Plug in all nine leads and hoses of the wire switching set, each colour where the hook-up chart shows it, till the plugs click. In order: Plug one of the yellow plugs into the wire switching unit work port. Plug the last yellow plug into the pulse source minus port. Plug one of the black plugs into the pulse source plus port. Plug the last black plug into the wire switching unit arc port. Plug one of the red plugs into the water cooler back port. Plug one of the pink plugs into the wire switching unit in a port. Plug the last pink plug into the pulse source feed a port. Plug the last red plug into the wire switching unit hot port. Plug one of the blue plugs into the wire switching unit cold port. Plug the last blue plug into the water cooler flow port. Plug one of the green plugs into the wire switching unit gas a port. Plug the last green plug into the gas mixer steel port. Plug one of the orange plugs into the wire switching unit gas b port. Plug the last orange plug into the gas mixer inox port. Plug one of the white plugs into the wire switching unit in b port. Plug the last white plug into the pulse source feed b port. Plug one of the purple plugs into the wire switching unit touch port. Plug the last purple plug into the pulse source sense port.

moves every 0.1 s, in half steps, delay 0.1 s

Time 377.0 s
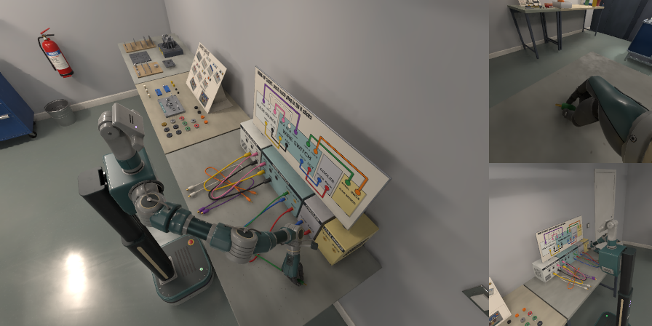C549 R560777316543584466442497418003t516534624i516559625m507545562r490543555l478541551e493694326

R499416508498474493500t503521492i504481492l500501500
R501418513499466491500t503519493i503483493
R502434518499462491500t503523491i503479491
R505448521499458491500t504527488i503475488
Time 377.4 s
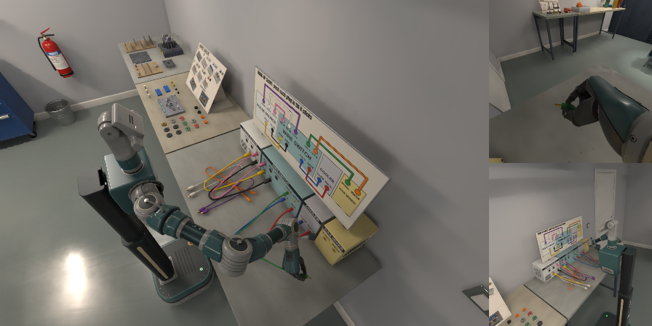C549 R561761319553581475460498408003t516534624i517559625m507545562r490543555l478542551e488685314

R506458524501458492500t503521492i503481492
R503464527500458494500t502519493i502483493
R504468529499458497500t501518493i503483493
R503472531500458500500
